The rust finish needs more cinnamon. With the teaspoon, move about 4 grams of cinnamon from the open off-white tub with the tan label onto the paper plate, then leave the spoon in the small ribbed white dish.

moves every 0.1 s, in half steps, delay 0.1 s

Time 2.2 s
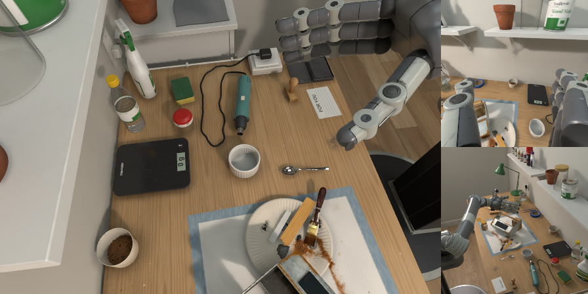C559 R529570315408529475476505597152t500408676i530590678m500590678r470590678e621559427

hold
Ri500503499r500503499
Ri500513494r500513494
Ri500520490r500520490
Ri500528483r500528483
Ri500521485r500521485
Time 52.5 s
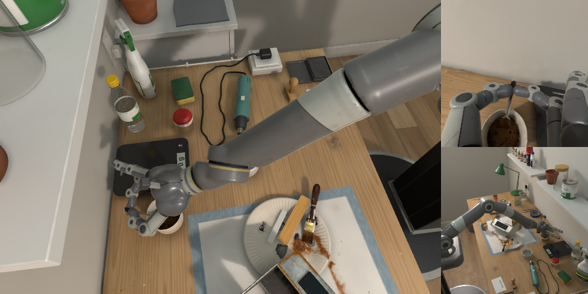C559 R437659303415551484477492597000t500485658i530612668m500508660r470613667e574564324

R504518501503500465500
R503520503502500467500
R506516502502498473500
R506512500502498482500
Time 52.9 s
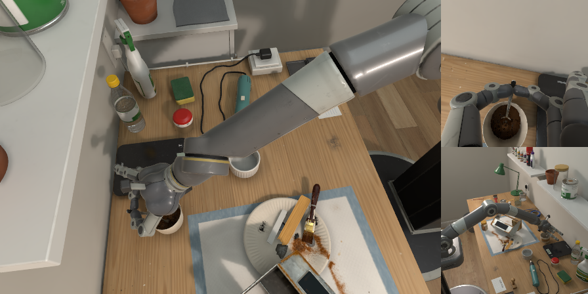C559 R438664303431571487476495597000t500485658i530612668m500508660r470613667e570567332

R506504500
R506502500501500496500
R504500501501500496500
R498500499500500494500
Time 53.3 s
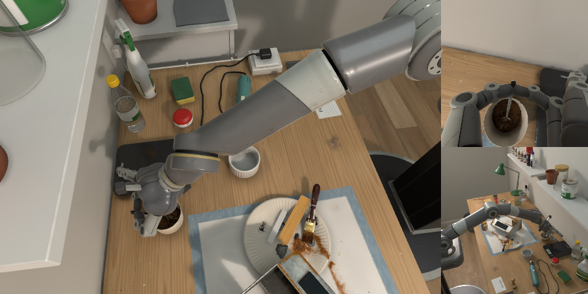C559 R440666303438577487475496597000t500485658i530612668m500508660r470613667e569569334

R492502499502500488500
R488500498503500484500
R488498498502500482500
R488496498502500482500
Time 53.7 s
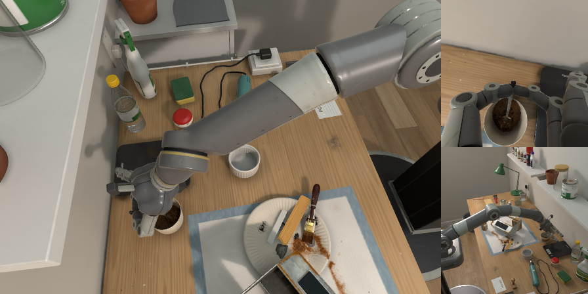C559 R439666303444582488475497597000t500485658i530612668m500508660r470613667e567575334

R492488499500500485500
R498476499501500492500
R500460500
R496446499
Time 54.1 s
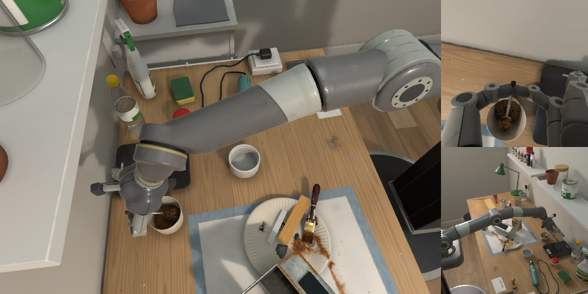C559 R437664303453588489475499597000t500485658i530612668m500508660r470613667e564585332

R494446500
R496458501
R497476501
R500490500
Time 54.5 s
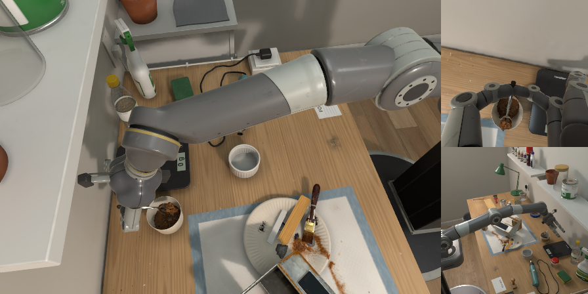C559 R436653303453588489475499597000t500485658i530612668m500508660r470613667e565584332

R500498500
hold
hold
hold
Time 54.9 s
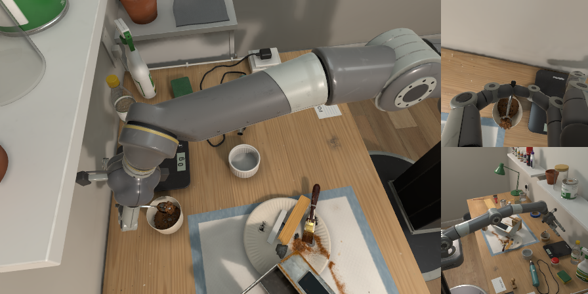C559 R436652303453588489475499597000t500485658i530612668m500508660r470613667e565584332

R516504501501500496500
R535510501501500492500
R557514499502500488500
R576522499503500484500e522428509
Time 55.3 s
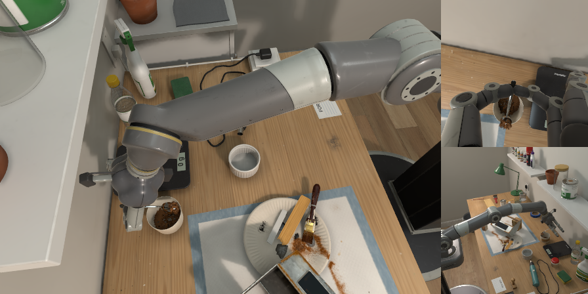C559 R440653303456589489475499597000t500485658i530612668m500508660r470613667e566579332

R589524499504500480500
R595524499505500478500
R599522492504500480500
R599520486502500486500
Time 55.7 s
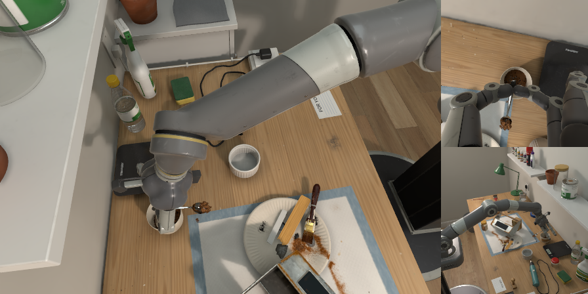C559 R458658303468594492475500597000t500485658i530612668m500508660r470613667e572563334

R596516474
R589514464498500499500
R566512458496504511500
R542508467496510524500
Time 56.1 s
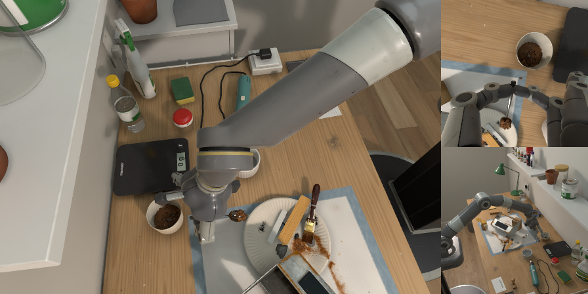C559 R480662297472596492475501597000t500485658i530612668m500508660r470613667e581549332

R530500486499514529500
R523496505499518529500
R519494514500518525500
R519498514502516521500
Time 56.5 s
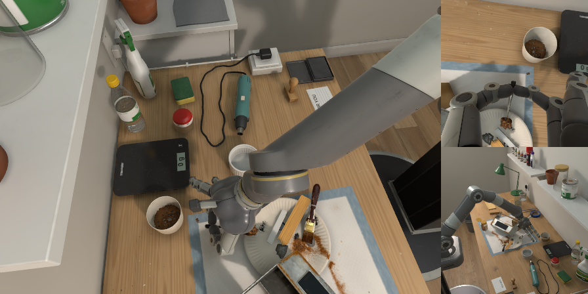C559 R487663294452588494485499599000t500485658i530612668m500508660r470613667e592539322

R518498510502514521500
R518496508502514520500
R517494507505514518500
R517492507504514520500
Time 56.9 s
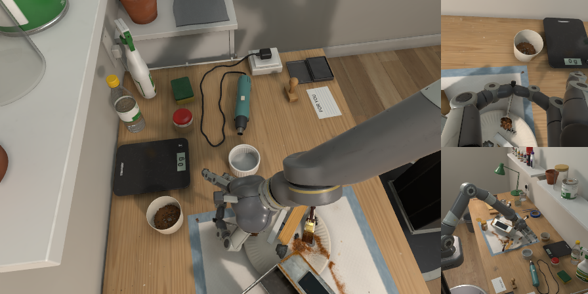C559 R491662297439579500496497600000t500485658i530612668m500508660r470613667e603538306

R517490505505514523500
R520488504507514523500
R522488503507514523500
R526488504509516526500
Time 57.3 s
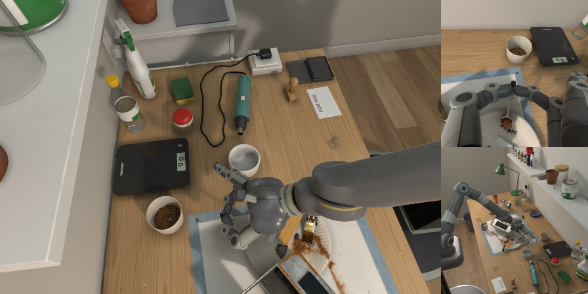C559 R494660298428569509507495600000t500485658i530612668m500508660r470613667e617546285

R528486503509518530500
R528484497511516531500
R527484494514514530500
R525488495512512527500
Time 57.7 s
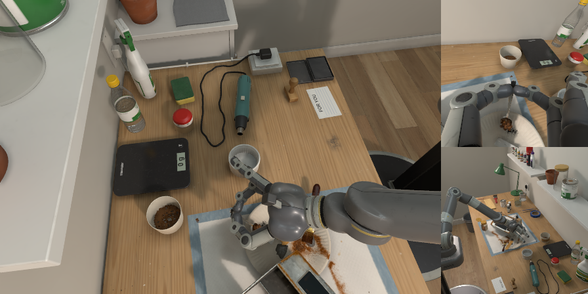C559 R500656299417552521519492598000t500485658i530612668m500508660r470613667e637566264

R523490493510512526500
R523490493511510525500
R524488491513506525500
R523482493511504525500
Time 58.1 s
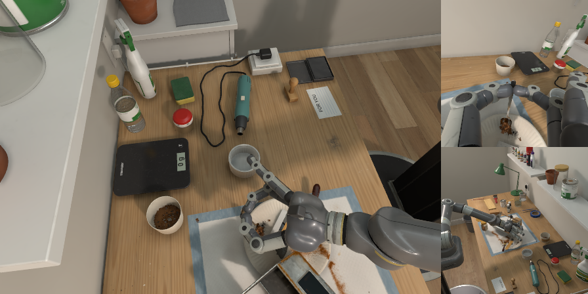C559 R506652298411534531529489595000t500485658i530612668m500508660r470613667e657594253

R515478505
R505480518501500498500
R496484526496500486500
R493486527493500481500
